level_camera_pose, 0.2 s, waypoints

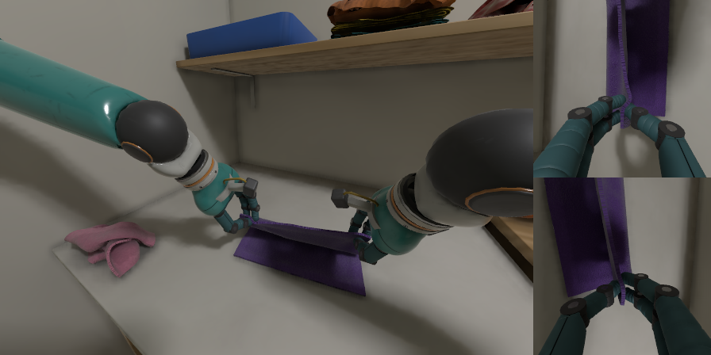R 172 233 253, 5 82 57, 33 -56 76, 0, tips 0 -8 146, 12 6 147, -12 5 148. L -38 230 310, 41 82 40, -32 54 -78, 0, tips 0 9 146, 12 -3 147, -12 -3 148. Base. Head 26 24. Camera 1073, 0 41 91, 100 0 0
R543558313505582557533444576000t500500500i500500500m500500500 L490558328541582540468554422000t500500500i500500500m500500500 B500500500 E500500

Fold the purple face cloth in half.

R542561311506579561532441574000t500513495i500490495m500489495 L489560325541580543468557424000t500488494i500510496m500510495
